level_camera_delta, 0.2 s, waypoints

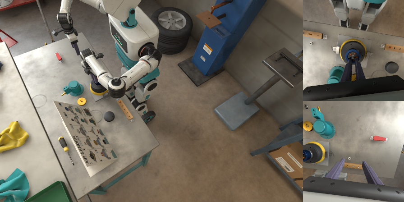R -457 1034 937, 0 100 0, -55 0 83, 70. L -299 1089 717, 0 100 0, 79 0 -62, 12. Base. Camera 1203, 7 88 46, 100 -8 0

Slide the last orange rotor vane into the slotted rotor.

R499501500 L500480500500499500500 B500500499
